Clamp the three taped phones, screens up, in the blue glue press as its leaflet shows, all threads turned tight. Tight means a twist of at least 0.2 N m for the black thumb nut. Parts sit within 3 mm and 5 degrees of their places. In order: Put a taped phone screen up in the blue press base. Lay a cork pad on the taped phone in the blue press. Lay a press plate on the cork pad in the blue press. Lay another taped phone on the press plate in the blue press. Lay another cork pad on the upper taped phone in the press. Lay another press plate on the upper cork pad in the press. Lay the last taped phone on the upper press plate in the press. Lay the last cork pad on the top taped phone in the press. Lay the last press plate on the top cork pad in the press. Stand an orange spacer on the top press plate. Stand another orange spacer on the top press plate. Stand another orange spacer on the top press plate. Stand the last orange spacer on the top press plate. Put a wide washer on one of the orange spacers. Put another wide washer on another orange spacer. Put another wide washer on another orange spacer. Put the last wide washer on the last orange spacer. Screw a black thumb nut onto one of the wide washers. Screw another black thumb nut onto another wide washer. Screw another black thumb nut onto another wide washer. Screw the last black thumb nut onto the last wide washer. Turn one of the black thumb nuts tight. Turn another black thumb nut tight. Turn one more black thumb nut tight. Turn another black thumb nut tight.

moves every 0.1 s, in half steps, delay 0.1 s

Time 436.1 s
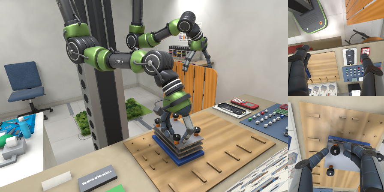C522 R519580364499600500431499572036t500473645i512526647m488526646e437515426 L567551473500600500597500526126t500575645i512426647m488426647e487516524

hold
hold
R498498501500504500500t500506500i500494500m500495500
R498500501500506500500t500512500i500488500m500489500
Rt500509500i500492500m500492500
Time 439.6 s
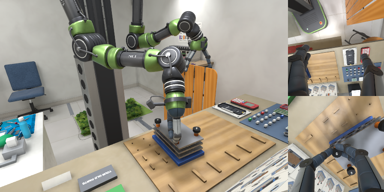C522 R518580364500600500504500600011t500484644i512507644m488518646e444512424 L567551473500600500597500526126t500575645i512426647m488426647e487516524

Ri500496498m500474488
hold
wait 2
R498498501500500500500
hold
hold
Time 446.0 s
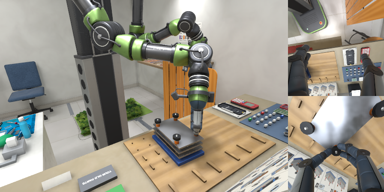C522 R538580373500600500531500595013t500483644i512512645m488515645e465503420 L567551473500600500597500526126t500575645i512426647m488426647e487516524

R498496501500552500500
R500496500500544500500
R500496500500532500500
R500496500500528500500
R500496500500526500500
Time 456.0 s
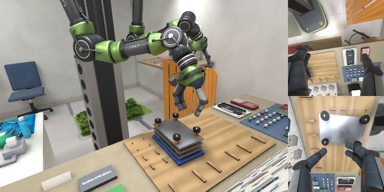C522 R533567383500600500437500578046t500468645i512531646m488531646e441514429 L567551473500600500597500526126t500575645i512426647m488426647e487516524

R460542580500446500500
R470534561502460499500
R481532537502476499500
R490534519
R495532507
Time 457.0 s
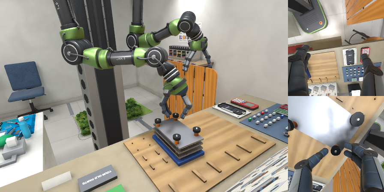C522 R525580400500600500412500548039t500472645i512527646m488527646e428517436 L567551473500600500597500526126t500575645i512426647m488426647e487516523

Rt500507498i500495499m500495499
Rt500498501i500501501m500501501
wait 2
R497498500500502500500t500507500i500492500m500492500
R497498500500506500500t500503499i500497499m500497499
Rt500512496i500490497m500490497
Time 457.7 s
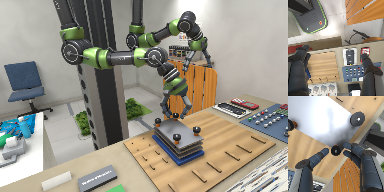C522 R525580400500600500412500548033t500475645i512525647m488525647e428517436 L567551473500600500597500526126t500575645i512426647m488426647e487516523

Rt500504500i500495500m500495500
R498500501t500499501i500497501m500497501
R497500503500504500500t500496501i500498501m500498501
R497500503500524500500t500501500i500499500m500499500
R498498501500550500500t500513496i500491497m500491497
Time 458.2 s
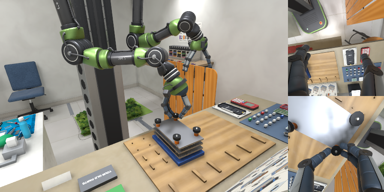C522 R525580400500600500414500550022t500479645i512517647m488518647e428517436 L568551473500600500597500526126t500575645i512426647m488426647e487516523

R498498501500570500500t500523490i500484493m500484493
R498498501500578500500t500527486i500481491m500480491
R497498500500580500500t500525487i500483492m500482492
R497498503500580500500t500525488i500483493
R497498503500498500500m500480491
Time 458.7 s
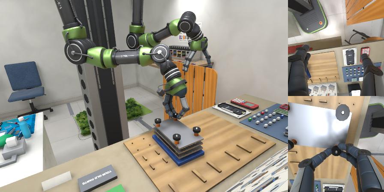C522 R525580399500600500442500581014t500482644i512513645m488515645e431517435 L568551473500600500597500526126t500575645i512426647m488426647e487516523

Ri500487495m500478491
Rm500478490
hold
hold
R502498506499518498500
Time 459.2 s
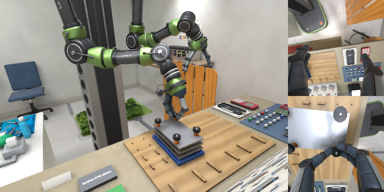C522 R524580399500600500442499581012t500483643i512510644m488516646e431517435 L567551473500600500597500526126t500575645i512426647m488426647e487516523

R504496507499538498500
R504496507499556498500
R504496507499562498500
R504496507499564498500
R505496506499560498500
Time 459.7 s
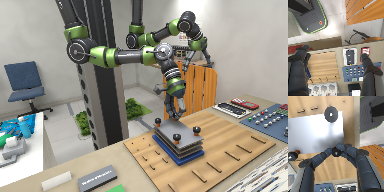C522 R524580399500600500463500593012t500483643i512509644m488516646e434516435 L567551473500600500597500526126t500575645i512426647m488426647e487516524

R507496505502544499500i500492496m500476489
R508496506502526499500
Ri500495498m500474489
hold
hold
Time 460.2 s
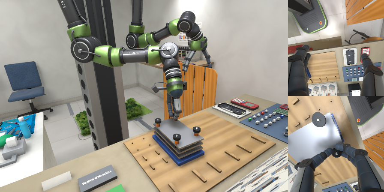C522 R524580399500600500490500599011t500483643i512506643m488518646e438515435 L567551473500600500597500526126t500575645i512426647m488426647e487516523

R500500503500500500500
hold
Ri500496498m500473488
hold
R498498501500500500500
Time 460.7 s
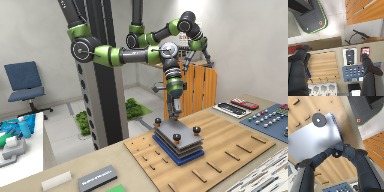C522 R524580399500600500489500599011t500484643i512506644m488518646e438515435 L567551473500600500597500526126t500575645i512426647m488426647e487516523

hold
hold
hold
R498498501500500500500t500523489i500497498m500472487
hold
hold
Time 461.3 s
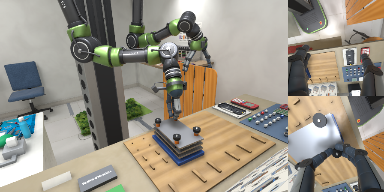C522 R524580399500600500488500599011t500484643i512505643m488519646e438515435 L567551473500600500597500526126t500575645i512426647m488426647e487516523

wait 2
R504498505t500513495i500499500m500483494
R509498508499500498500t500501500i500500501m500498500
R511498507t500499500i500502500m500501500
R509494508i500501500
R508480506499504498500t500500499i500503500m500501500
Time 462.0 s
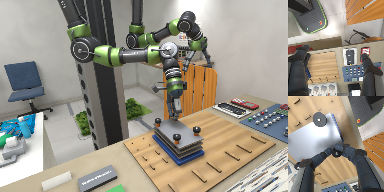C522 R524580399500600500488500599013t500482644i512505643m488520647e438515435 L567551473500600500597500526126t500575645i512426647m488426647e487516523

R505464503t500499500i500504501m500502500
R493458498499490498500t500489500i500520502m500510500
R475460489499470498500t500484501i500525502m500511500
R447470476500442500500t500489501i500525502m500508500
R424476464500420500500i500512501
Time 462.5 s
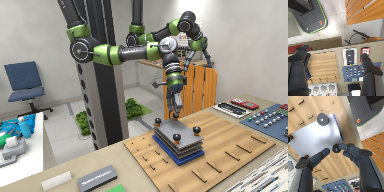C522 R524575399501600500484501599033t500473644i512520645m488527647e436516435 L568551473500600500597500526126t500575645i512426647m488426647e487516523

R414484459500404500500i500504501
R418494461499402498500i500499501
R439510470499416498500
R463524481499436498500
R482534491497460500500
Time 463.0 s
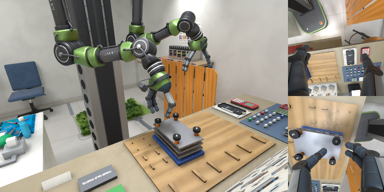C522 R509573392500600501430500572046t500468645i512531647m488531647e417518439 L567551473500600500597500526126t500575645i512426647m488426647e487516523

R493536498
R496532501
R496524501t500503501i500496500m500496500
R496514501t500504501i500495500m500495500
Rt500504500i500496500
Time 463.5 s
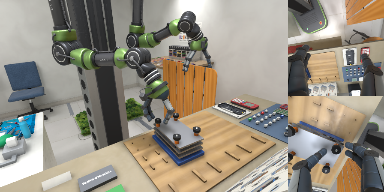C522 R507579391500600500419500559045t500468645i512530647m488530647e415518440 L568551473500600500597500526126t500575645i512426647m488426647e487516523

Rt500507498i500494499m500494499
Rt500501500i500499500m500499500
hold
Rt500498501
hold
Rm500501500
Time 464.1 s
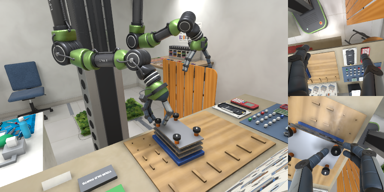C522 R507580391500600499419501559035t500473646i512525647m488525647e415518440 L567551473500600500597500526126t500575645i512426647m488426647e487516523

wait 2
R500500503500502500500t500509500i500492500m500492500
R500498503502506499500t500503499i500498499m500498499
Rt500512496i500491497m500491497
Rt500505500i500495500m500495500
R498500501t500503501i500497501m500497501
R497500503500504500500t500496502i500499502m500499502
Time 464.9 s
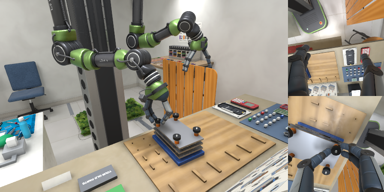C522 R507580391501600500421501561021t500480644i512518645m488519645e415518440 L567551473500600500597500526126t500575645i512426647m488426647e487516523

R497500503500524500500t500496500i500496500m500497500
R497500503500546500500t500506498i500496499
R498498501500564500500t500519493i500489496m500489496
R500498500500572500500t500528487i500483492m500483492
R498498501500574500500t500528486i500481491m500481491
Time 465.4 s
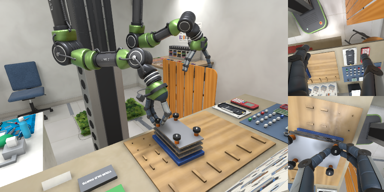C522 R507580391501600500434500575018t500480645i512515646m488515646e416518440 L567551473500600500597500526126t500575645i512426647m488426647e487516523

R498498501498576501500
R498496504498576501500t500525488m500481492
R498496504500576500500
R501496504500576500500i500484493
R501496504500574500500
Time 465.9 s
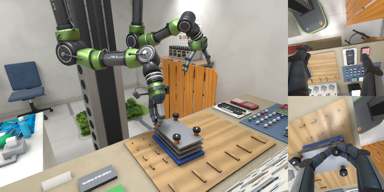C522 R506580391501600500480500598013t500483644i512511645m488515646e421518437 L567551473500600500597500526126t500575645i512426647m488426647e487516524

R501498502500480500500i500487494m500478490
R504498502i500490495m500476489
hold
hold
hold
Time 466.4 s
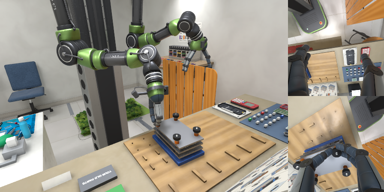C522 R506580391500600500484500599011t500484644i512508644m488517646e422517437 L567551473500600500597500526126t500575645i512426647m488426647e487516523

R507496505500518500500
R511496507498538501500i500491496
R511496507498556501500
R511496507499562498500
R509496505499564498500
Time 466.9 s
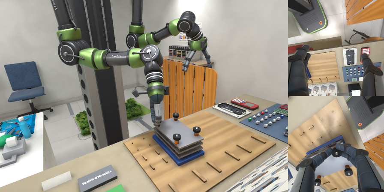C522 R506580391500600500499500600011t500484644i512507644m488517646e425517436 L567551473500600500597500526126t500575645i512426647m488426647e487516523

R511496504499560498500i500493497
R511496501500544500500
Ri500496498m500474488
R511496501
Ri500498499m500473487
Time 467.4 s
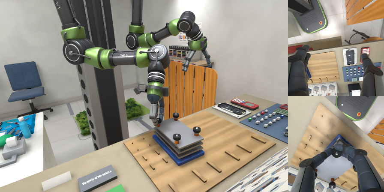C522 R505581391500600500533501594010t500484644i512505643m488518646e430517435 L567551473500600500597500526126t500575645i512426647m488426647e487516523

hold
hold
R501500502500500500500
hold
hold
hold
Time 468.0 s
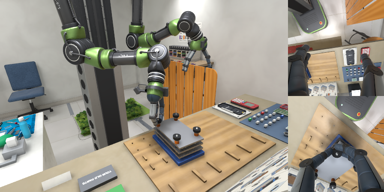C522 R505581391499600500533501594010t500485644i512505643m488518646e430517435 L567551473500600500597500526126t500575645i512426647m488426647e487516523

R498500501500500500500
Ri500499499m500472486
hold
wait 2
R498498501500500500500
hold
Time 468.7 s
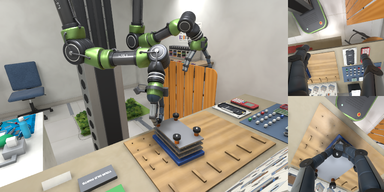C522 R505581391499600500533501595010t500485643i512506643m488519646e430517435 L567551473500600500597500526126t500575645i512426647m488426647e487516523

hold
hold
R507498502t500514494i500499500m500481493
R513496503499502498500t500502499i500499500m500496499
R513494503t500499500i500501500m500501500
R513492503500502497500
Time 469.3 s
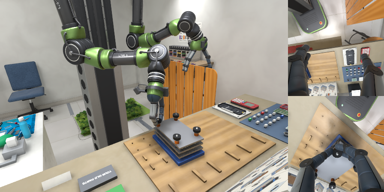C522 R505581391499600500532501595011t500484644i512506644m488519646e430517435 L567551473500600500597500526126t500575645i512426647m488426647e487516523

R511478501500504497500t500500499i500503500m500502500
R512464498t500499500i500504500m500503500
R519456485499492498500t500490500i500520501m500510500
R527456467499472498500t500484501i500525502m500510500
R538460440500444500500t500488501i500528501m500507500
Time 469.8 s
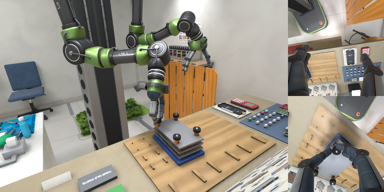C522 R506577391500600500533500594020t500480644i512511644m488524646e430517435 L567551473500600500597500526126t500575645i512426647m488426647e487516523

R539466421500420500500t500494501i500512501
R542470406500402500500i500503501
R543476402499392498500i500497501
R540492407499390498500
R536508421497396497500
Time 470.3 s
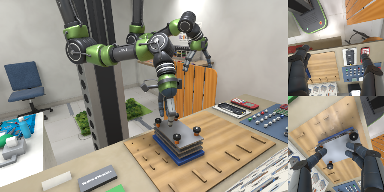C522 R515570376499600501480499598046t500468645i512533646m488531646e434516431 L568551473500600500597500526126t500575645i512426647m488426647e487516524

R525524443497414497500
R516534466497434497500
R506540485497460497500
R500540497
R497534500
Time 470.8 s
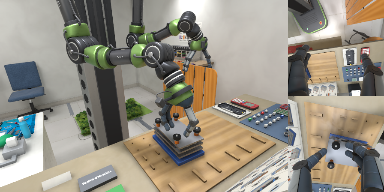C522 R520575364500600500430500571045t500468645i512531646m488531646e437515426 L568551473500600500597500526126t500575645i512426647m488426647e487516524

R497524503t500504500i500496500m500497500
R498514501i500495500m500496500
Rt500501500i500499500m500499500
Rt500507498i500495499m500495499
Rt500502500i500498500m500498500
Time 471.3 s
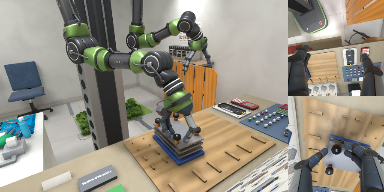C522 R520580364500600499428501569039t500471645i512528646m488528646e437515426 L567551473500600500597500526126t500575645i512426647m488426647e487516524

Rt500507499i500494499m500495499
Rt500498501i500500501m500500501
Rt500498501
hold
Ri500501500
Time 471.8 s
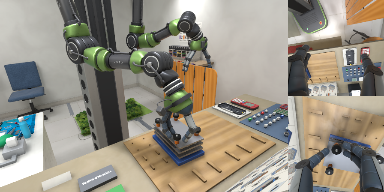C522 R520580364500600499428501569035t500473645i512525647m488526647e437515426 L567551473500600500597500526126t500575645i512426647m488426647e487516524

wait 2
R500498503500502500500t500508500i500491500m500491500
R500498503500504500500t500503499i500497499m500498499
Rt500512496i500491497m500491497
Rt500505500i500495500m500495500
Rt500502501i500497501m500497501
R498498501500506500500t500496502i500503501m500498502
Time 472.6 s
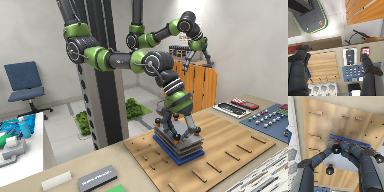C522 R521580364500600499429501570020t500481644i512519645m488518645e437515426 L567551473500600500597500526126t500575645i512426647m488426647e487516524

R498500501500526500500m500496501
R500500503500550500500t500510496i500491497m500493497
R500500500500568500500t500522491i500482494m500485494
R498498501500576500500t500528486i500477491m500482491
R498498501500578500500t500523489i500481492m500488494
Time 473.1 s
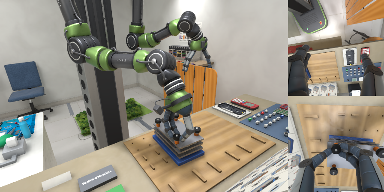C522 R521580364500600500446500584015t500483644i512518646m488512645e438514426 L567551473500600500597500526126t500575645i512426647m488426647e487516524

R497496503500580500500t500524488i500479491m500489495
R495496504500580500500i500477490m500496498
R493496504500580500500m500498499
R493498504498580501500m500499500
R494498502500484500500t500522489i500478491m500495498
